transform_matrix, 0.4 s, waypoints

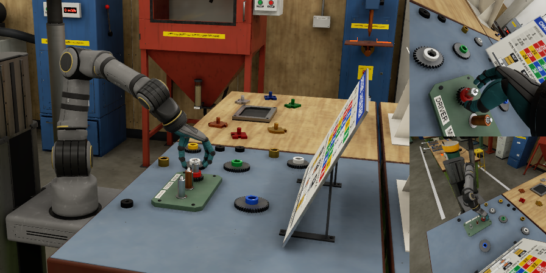R 423 -19 60, 0 0 -100, 90 44 0, 41, tips 13 13 104, 20 66 105, 6 66 105. Base. Camera 818 -1370 558, -25 92 -29, 96 27 1
matrix: -0.443 0.896 0.002 0.423 0.896 0.443 0.003 -0.019 0.001 0.003 -1.000 0.060; gripper: 0.041; thumb: 0.013 0.013 0.104; index: 0.020 0.066 0.105; middle: 0.006 0.066 0.105
base: 0.000 0.000 0.000

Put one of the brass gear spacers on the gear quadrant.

matrix: -0.454 0.891 0.004 0.422 0.891 0.454 0.001 -0.018 -0.001 0.004 -1.000 0.063; gripper: 0.043; thumb: 0.013 0.011 0.104; index: 0.020 0.068 0.105; middle: 0.005 0.068 0.105
